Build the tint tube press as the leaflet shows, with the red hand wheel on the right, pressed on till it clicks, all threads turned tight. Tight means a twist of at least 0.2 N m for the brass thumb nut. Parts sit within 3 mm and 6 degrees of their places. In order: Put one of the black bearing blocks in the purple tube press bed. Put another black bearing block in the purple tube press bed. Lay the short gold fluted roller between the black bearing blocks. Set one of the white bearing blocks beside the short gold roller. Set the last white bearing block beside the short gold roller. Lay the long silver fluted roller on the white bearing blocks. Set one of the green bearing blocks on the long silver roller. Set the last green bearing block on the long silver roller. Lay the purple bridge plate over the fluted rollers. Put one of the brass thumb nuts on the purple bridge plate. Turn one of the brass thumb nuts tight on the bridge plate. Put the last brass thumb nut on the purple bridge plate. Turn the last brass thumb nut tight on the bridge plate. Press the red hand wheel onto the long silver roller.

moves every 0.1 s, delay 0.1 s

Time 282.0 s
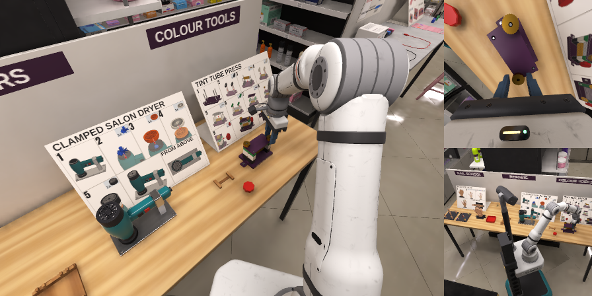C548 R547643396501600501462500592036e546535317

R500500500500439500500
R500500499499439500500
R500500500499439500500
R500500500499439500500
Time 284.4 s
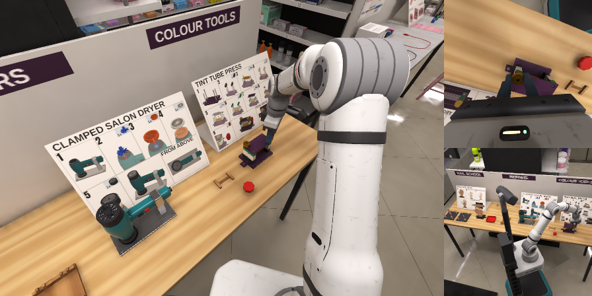C548 R547643396500600501447501415026e546535317

R500499499500561500500
R500499499501561500500
R500499500501561500500
R500499500500561500500
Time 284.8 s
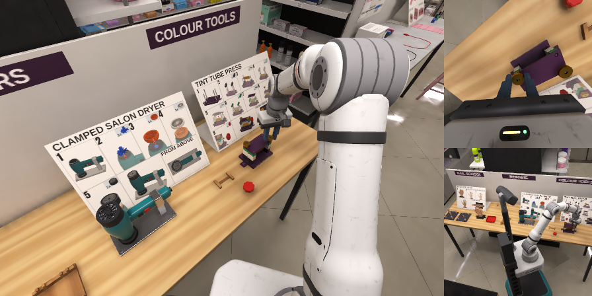C548 R547643396501600501403501476026e546535317

R501499500500561501500
R501499500501561500500
R501499500501561500500
R501499499501561500500
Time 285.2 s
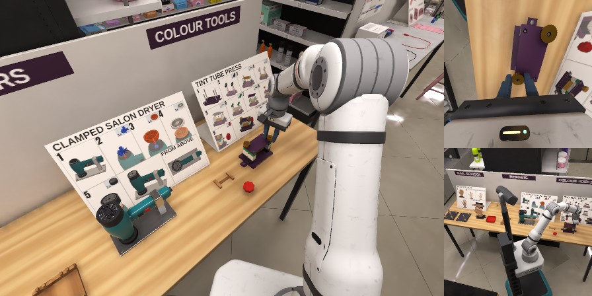C548 R547643396501600501426500567026e546535318

R501499499501562500500
R501499499501562500500
R501499499501561500500
R501499499501561500500
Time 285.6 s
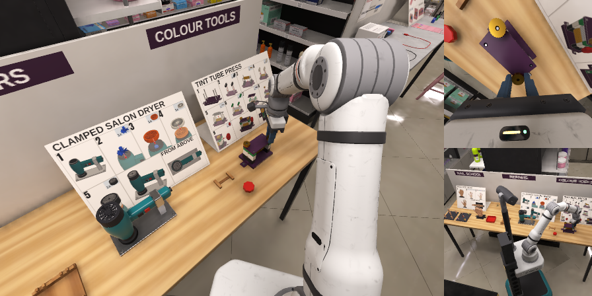C548 R547643396501600501504499600026e546535317

R501499499501561500500
R501499499501561500500
R501499499501559500500
R501499499500549500500
